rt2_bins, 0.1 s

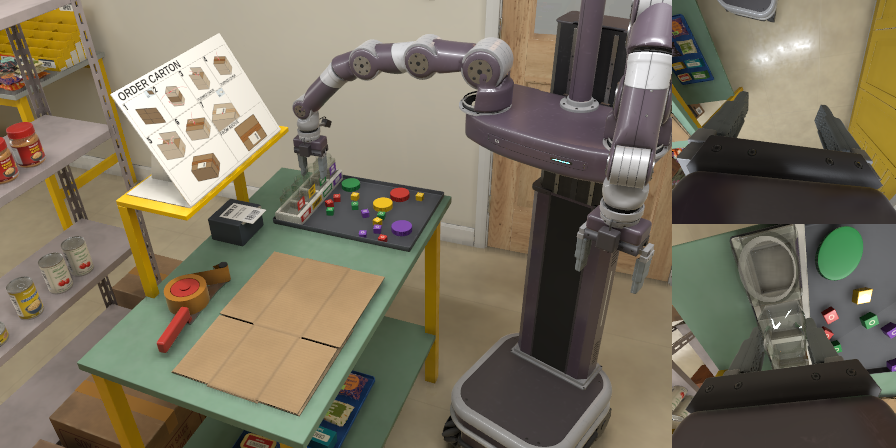R 199 -708 84, -1 0 -100, -32 95 0, 57. L 399 303 303, 0 0 -100, 0 100 0, 94. Base. Camera 1380 640 1080, -57 -61 -56, -69 72 -8

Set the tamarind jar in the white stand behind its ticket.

0 128 128 128 128 128 128 128 128 128 128 128 128 128 0 128 128 128
